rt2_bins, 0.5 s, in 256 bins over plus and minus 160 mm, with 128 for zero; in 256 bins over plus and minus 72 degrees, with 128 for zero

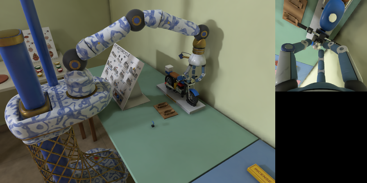R 627 -225 172, -4 -4 -100, 100 -7 -3, 29, tips 0 -37 146, 13 7 147, -13 8 146. Base. Camera -70 -856 674, 40 74 -54, 87 -49 -3

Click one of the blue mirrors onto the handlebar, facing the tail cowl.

0 123 127 161 128 128 124 200 128 128 128 126 128 127 128 128 128 128 128 128
